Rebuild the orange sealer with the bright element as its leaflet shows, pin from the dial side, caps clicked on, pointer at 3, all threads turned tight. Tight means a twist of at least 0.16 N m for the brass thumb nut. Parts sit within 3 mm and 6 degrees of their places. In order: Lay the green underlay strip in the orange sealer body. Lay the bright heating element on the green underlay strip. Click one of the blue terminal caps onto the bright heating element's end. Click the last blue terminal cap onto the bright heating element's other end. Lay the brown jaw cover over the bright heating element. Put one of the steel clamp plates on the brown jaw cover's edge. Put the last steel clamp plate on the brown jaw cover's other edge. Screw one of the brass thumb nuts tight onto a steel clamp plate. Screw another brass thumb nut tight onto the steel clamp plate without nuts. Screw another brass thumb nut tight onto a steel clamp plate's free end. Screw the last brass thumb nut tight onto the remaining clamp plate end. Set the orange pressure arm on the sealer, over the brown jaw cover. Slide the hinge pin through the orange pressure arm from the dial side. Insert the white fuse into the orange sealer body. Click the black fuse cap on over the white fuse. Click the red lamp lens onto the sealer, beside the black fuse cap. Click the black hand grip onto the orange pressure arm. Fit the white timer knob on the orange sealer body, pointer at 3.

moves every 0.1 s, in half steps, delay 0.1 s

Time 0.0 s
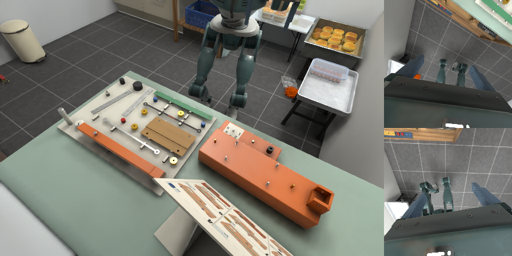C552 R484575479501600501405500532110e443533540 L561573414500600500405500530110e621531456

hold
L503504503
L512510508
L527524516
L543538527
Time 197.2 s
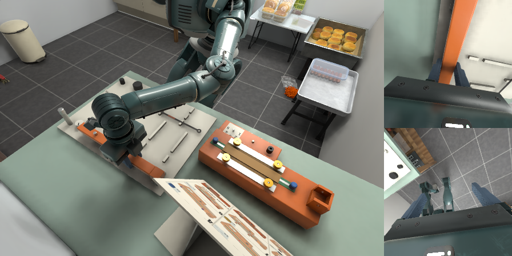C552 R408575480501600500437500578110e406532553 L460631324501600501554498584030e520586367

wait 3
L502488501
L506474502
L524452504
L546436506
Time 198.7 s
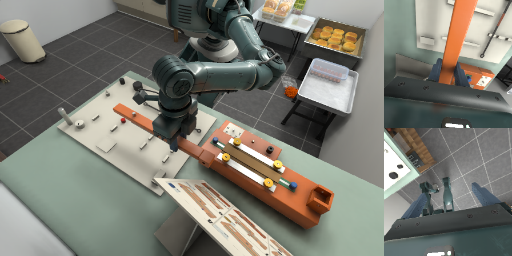C552 R408575479501600500437500578110e406532553 L496610326500600500555500583030e554580366

L605482485501502503500
L604482479501502503500
L601486477
L602490475
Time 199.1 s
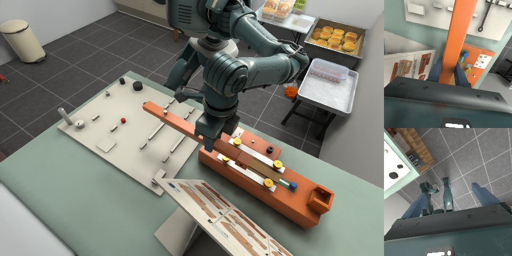C552 R408575479501600500437500578110e406532553 L518607323499600500557500582030e569578371

L602492468502502501500
L599494464
L599498462499502502500
L597504461
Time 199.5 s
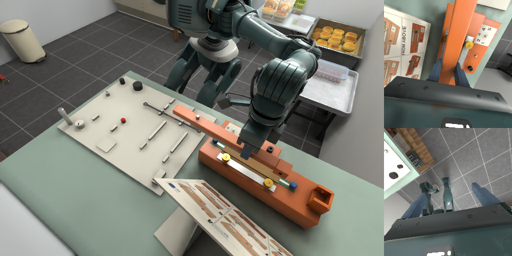C552 R408575479501600500437500578110e406532553 L539605316499600501558500581030e578576375

L588512460499502502500
L573518464500502500500
L550520475
L526518486
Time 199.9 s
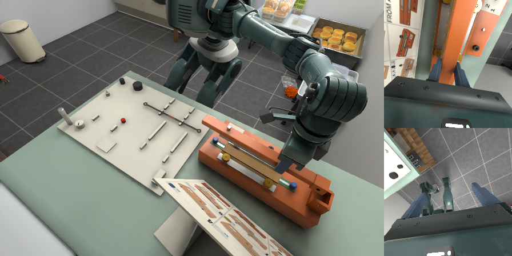C552 R408575479501600500437500578110e406532553 L558608308499600500559501581030e579576377

L509510494
L501504498
hold
hold
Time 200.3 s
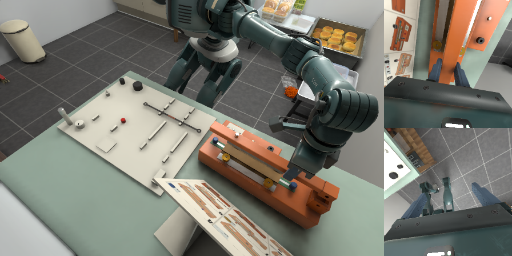C552 R408575479501600500437500578110e406532553 L562611306499600499559501581030e579576376

hold
hold
L499496502
L497496501
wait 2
L499498502
